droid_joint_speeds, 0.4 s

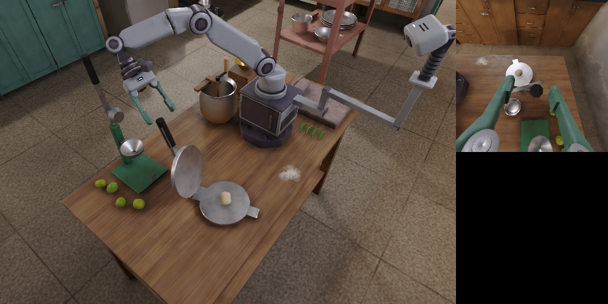R joints 30 45 59 43 97 73, 470 -97 363, 8 74 -67, 97 -21 -11, 62. Camera 869 465 924, -53 -41 -74, -62 79 0

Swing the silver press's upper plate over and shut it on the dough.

[0.03, 0.04, -0.01, -0.03, 0.01, -0.04, 0.38]
